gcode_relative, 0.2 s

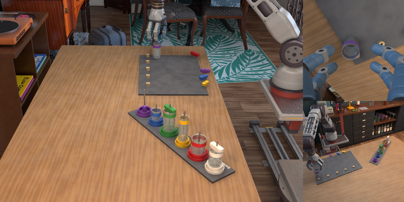R 905 -277 120, 1 -1 -100, 44 90 0, 64, tips 19 -40 146, 18 40 146, -18 40 146, -18 -40 146. Base. Camera 943 1577 772, -1 -88 -48, -100 0 1

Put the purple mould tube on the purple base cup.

G91 G1 X-0.9 Y-2.9 Z-10.3 A0.0 B0.0 C0.0 S64.0
